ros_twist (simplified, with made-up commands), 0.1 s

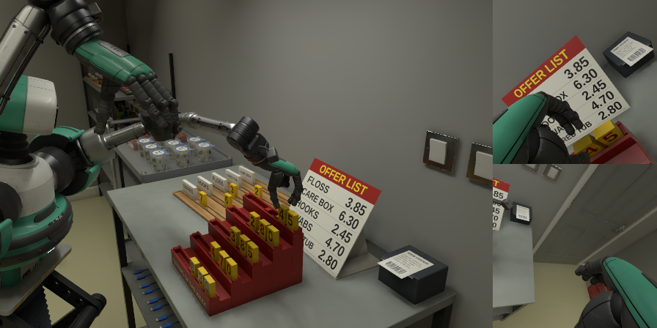R 455 -236 499, 0 0 -100, 100 0 0, 96, tips 15 -12 123, 21 106 124, 4 106 125, -13 107 122, -28 104 102. L 681 126 213, 2 2 -100, -83 -56 -3, 30, tips 14 -24 125, 23 -69 126, 6 -69 126, -10 -41 61, -22 -40 55. Base. Camera 698 -833 660, -11 93 -34, 99 11 -1

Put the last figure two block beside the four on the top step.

right_twist: {linear: {x: 0.000, y: 0.000, z: 0.000}, angular: {x: 0.00, y: 0.00, z: 0.00}}
right_gripper: {position: 0.096}
right_thumb: {thumb_x: 0.000, thumb_y: 0.000, thumb_z: 0.000}
right_index: {index_x: 0.000, index_y: 0.000, index_z: 0.000}
right_middle: {middle_x: 0.000, middle_y: 0.000, middle_z: 0.000}
right_ring: {ring_x: 0.000, ring_y: 0.000, ring_z: 0.000}
right_little: {little_x: 0.000, little_y: 0.000, little_z: 0.000}
left_twist: {linear: {x: -0.029, y: 0.088, z: 0.023}, angular: {x: 0.00, y: 0.00, z: 0.00}}
left_gripper: {position: 0.031}
left_thumb: {thumb_x: 0.000, thumb_y: 0.000, thumb_z: 0.000}
left_index: {index_x: 0.000, index_y: 0.000, index_z: 0.000}
left_middle: {middle_x: 0.000, middle_y: 0.000, middle_z: 0.000}
left_ring: {ring_x: 0.000, ring_y: 0.000, ring_z: 0.000}
left_little: {little_x: 0.012, little_y: 0.005, little_z: 0.017}
cmd_vel: {linear: {x: 0.000, y: 0.000}, angular: {z: 0.00}}
